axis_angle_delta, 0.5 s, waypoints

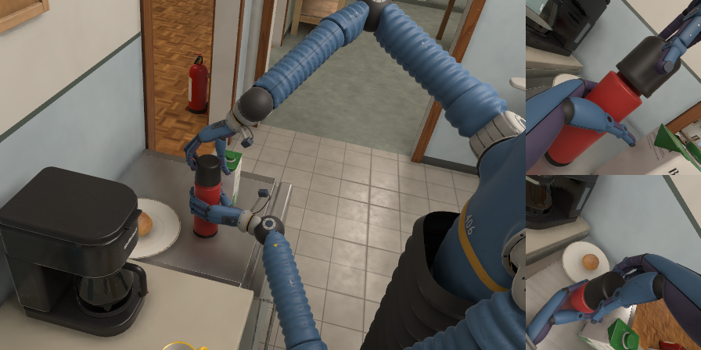R 734 -168 196, 0 -1 -100, 100 9 0, 78, tips 14 -2 144, 23 91 142, 6 91 143, -10 85 138. L 753 -206 86, 65 -76 0, -76 -65 0, 62, tips 14 -1 145, 22 -84 141, 5 -71 141, -10 -79 137. Camera 464 827 958, 10 -80 -60, -97 -21 12

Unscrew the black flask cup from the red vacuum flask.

right position: 0.1 -0.6 0.0; rotation: 0.03 0.01 1.00 35.9; gripper: 6.2; thumb: 0.2 3.7 0.3; index: -0.2 -3.0 -0.5; middle: 0.0 -1.7 -0.3; ring: 0.1 -0.4 -0.1
left position: 0.0 -0.1 -0.1; rotation: -0.77 0.62 -0.15 0.3; gripper: 4.6; thumb: 0.0 -3.9 0.1; index: -0.1 2.1 -0.2; middle: 0.0 1.7 -0.5; ring: 0.0 0.8 -0.1
